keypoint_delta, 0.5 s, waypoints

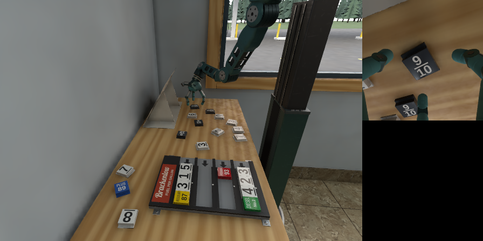R 89 528 1289, 0 100 0, 82 0 57, 97, tips 0 -57 152, 49 28 152, -50 29 153. Base. Camera 573, -1 47 89, 100 1 0

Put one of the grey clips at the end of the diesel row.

R500522499520500514480500486t500513500i488493500m511494500
